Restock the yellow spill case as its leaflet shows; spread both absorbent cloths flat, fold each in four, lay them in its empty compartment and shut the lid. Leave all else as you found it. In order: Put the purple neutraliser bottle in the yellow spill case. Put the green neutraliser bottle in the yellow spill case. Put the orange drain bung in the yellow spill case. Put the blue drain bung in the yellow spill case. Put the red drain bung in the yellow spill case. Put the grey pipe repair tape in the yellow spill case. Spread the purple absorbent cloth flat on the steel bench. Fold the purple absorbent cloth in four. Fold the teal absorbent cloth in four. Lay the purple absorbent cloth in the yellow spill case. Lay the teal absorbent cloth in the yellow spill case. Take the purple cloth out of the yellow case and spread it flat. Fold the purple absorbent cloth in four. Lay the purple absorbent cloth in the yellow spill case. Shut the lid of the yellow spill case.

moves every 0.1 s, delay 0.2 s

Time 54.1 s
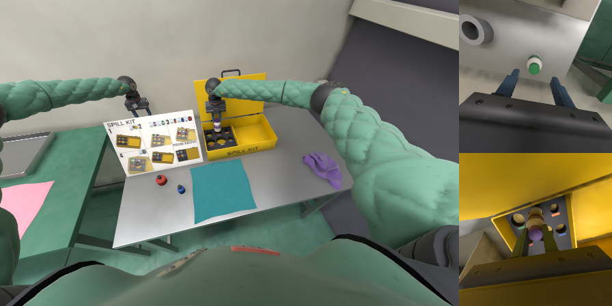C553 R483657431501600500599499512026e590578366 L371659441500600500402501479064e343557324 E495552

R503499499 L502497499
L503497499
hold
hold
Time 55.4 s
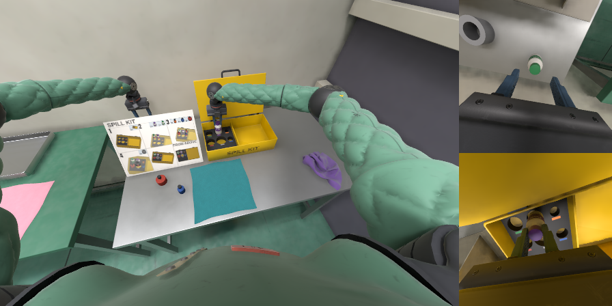C553 R484664432501600500599499512026e589581366 L371659441500600500402501479064e343557325 E495552

R503523499
hold
hold
hold
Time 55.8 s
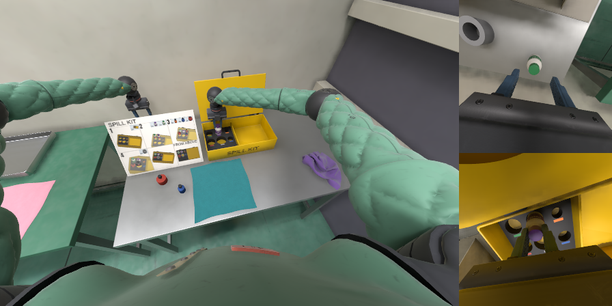C553 R484671432500600500599500513026e588585365 L372660442501600500402501479064e344557325 E495552

R502495497501501500515 L502507497e514510514
R502493497501500500511 L503521499
R502482499 L504528501
R502469500500500499500 L503526500500500500460
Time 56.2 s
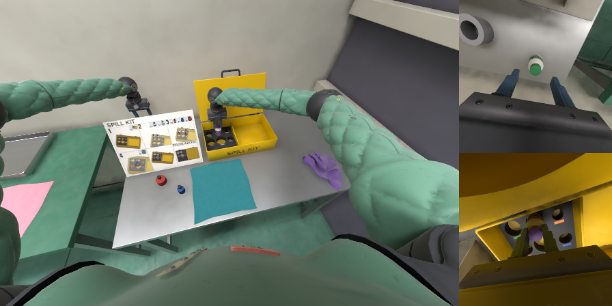C553 R484669432499600500599501512027e590584365 L372664442501600500402501479064e345558326 E495552

R501456500 L501515500500499500460
R500448498 L501504498500499501460
R500443498 L501497498500500501463
R501442498 L501496498
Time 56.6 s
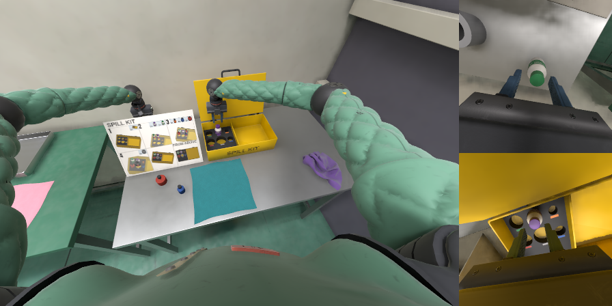C553 R484653432500600500599500512037e592576365 L372672442500600500403500478034e347562327 E495552

R501445498
R501444499
R501445499
R501444500 L501498499500500500504
